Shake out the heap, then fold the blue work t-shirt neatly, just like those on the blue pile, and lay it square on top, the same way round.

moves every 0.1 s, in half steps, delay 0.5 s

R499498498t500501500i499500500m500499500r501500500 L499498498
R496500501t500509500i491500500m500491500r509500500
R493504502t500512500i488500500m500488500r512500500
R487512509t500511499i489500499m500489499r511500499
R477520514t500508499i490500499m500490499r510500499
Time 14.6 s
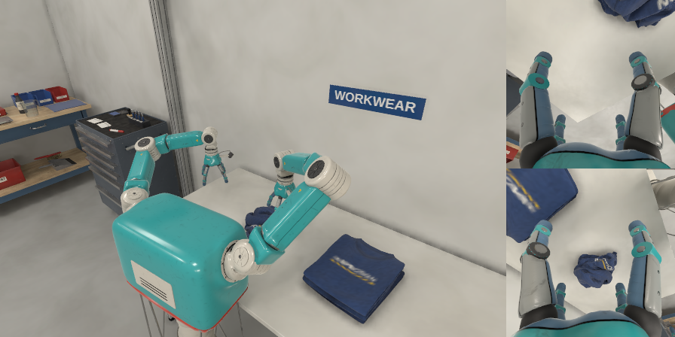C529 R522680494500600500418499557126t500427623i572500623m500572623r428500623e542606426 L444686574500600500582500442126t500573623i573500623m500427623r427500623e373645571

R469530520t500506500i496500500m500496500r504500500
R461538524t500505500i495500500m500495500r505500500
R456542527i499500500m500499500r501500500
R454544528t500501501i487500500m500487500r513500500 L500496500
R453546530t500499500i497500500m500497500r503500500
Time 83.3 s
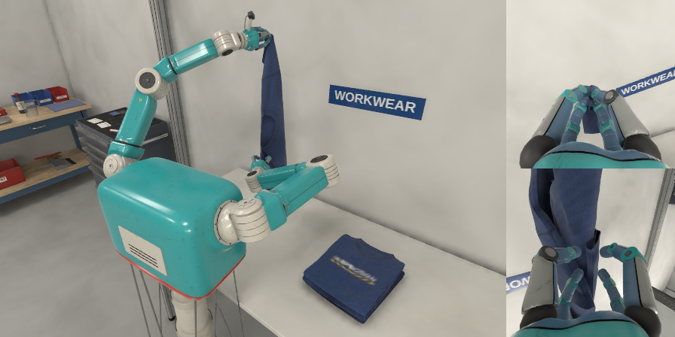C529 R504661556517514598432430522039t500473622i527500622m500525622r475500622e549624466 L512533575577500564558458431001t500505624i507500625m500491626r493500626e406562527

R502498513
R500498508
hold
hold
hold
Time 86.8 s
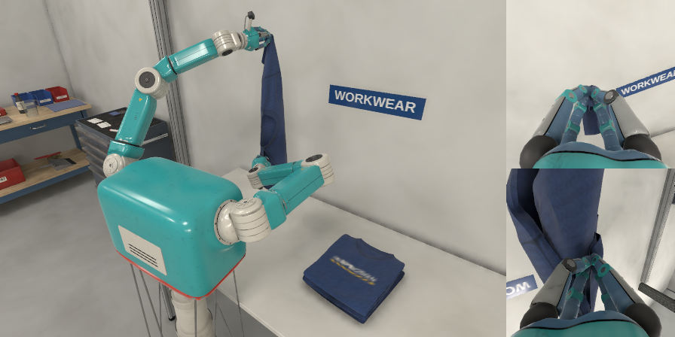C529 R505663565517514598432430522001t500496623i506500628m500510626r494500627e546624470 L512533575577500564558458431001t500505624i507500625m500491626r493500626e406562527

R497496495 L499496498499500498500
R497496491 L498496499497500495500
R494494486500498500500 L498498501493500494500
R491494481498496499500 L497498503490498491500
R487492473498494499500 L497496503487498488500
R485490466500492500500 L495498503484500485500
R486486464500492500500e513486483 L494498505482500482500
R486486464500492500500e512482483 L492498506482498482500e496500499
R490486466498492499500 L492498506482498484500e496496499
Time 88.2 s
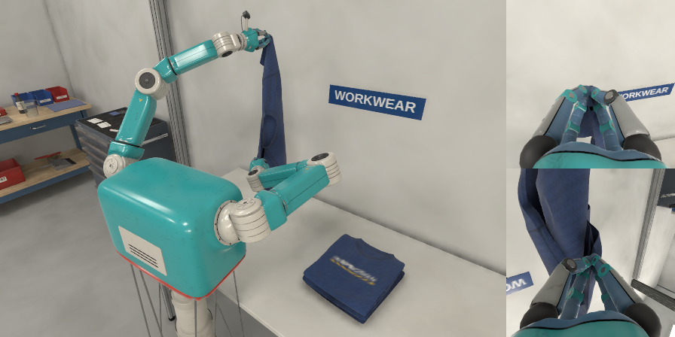C529 R501660555509515598431430517001t500496623i507500628m500510626r494500627e550621465 L511534577576499565550435442001t500505624i507500625m500491626r493500626e406562528

R496478472500494500500 L488498507480498482500
R500478473500492500500 L488498507482498482500
R503478476500492500500 L485498508482500482500
R504476478500492500500 L485500508482500484500
R506476481499492498500 L485500508482498484500
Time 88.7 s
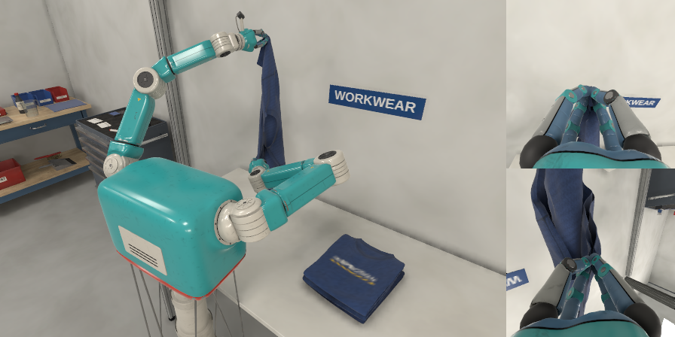C529 R499656547503516599430430513001t500495623i507500628m500510626r494500627e554617459 L509534580575499566540421454000t500505624i507500625m500491626r493500626e403562529

R508476481498492499500 L485498508480498482500
R511476484500494500500 L483498507480498482500
R512472487500496500500 L483498507480498482500
R512470487e505472470 L481498507481496480500
R515468486e505472468 L479498508480494477500
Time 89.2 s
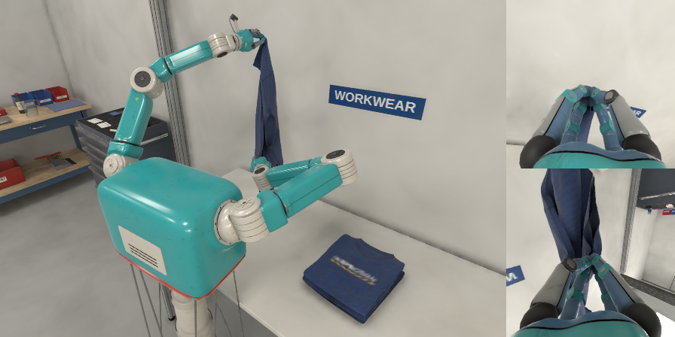C529 R500650540495517598429430508001t500495623i507500628m500510626r494500627e557612452 L505535583574500567525407472000t500505624i507500625m500491626r493500627e401562531

R517466484e503476468 L477498508480494477500m500538468
R520464483e505476462 L474498509480496477500
R522460484e504476457 L471500512482496478500
R522458484e503476455 L471500512481494480500
R524456482e499474454 L469498512479494479500
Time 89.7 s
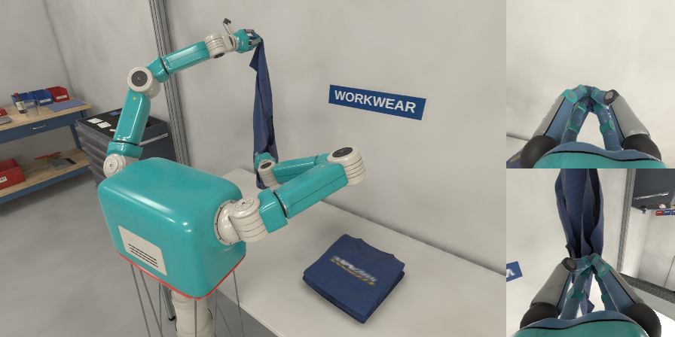C529 R503644537492518598429430506001t500495623i507500628m500510626r494500627e560606443 L501536585572499569511401488000t500505624i507500625m500491626r493500627e397562533

R524456482 L470498510480494477500
R524454482 L467500511480494477500
R524454482 L467500511480496477500e476498503
R526452483 L467498511480496477500
R524452482 L468498509479494479500
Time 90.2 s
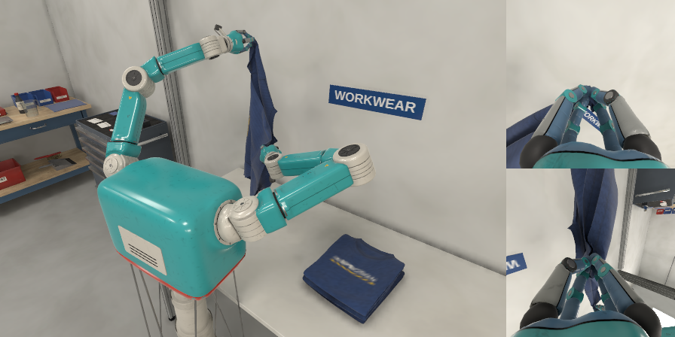C529 R509634533492518598429430506001t500495623i507500628m500510626r494500627e561600432 L494536589568498574488401509000t500505624i507500625m500491626r492500627e392562535

R524452482 L467500511479494479500
R526452485 L467500511480496477500
R526452485 L467500511480496477500
R523452486 L470500510482494478500
R523452486 L470500510480494477500
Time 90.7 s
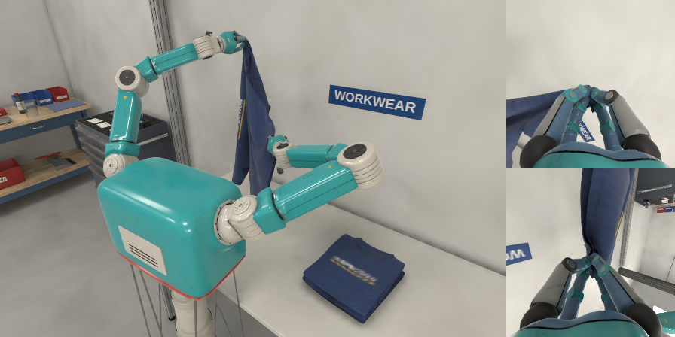C529 R517622528492518598429430507001t500495623i507500628m500510626r494500627e560593419 L485537593563499577467409526000t500505624i507500625m500491626r492500627e386562536

R521456485 L472500508479496479500
R521456487 L472500508479496479500
R517458491502502499500e482478476 L474500505482496478500
R519458491502504499500e481476480 L473500506484494476500e481500501
R521460494500506500500 L475502505484494476500
